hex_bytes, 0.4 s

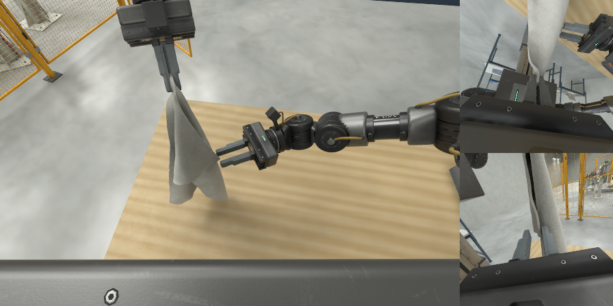R -16 472 282, -94 3 -35, -35 0 94, 23. L -99 269 309, 18 71 -68, 97 0 26, 3. Base. Head 0 58. Camera 821, 0 85 53, 100 0 0

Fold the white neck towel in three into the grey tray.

7FF7FD839800800800CA9800800800800800800FFF800800800800800
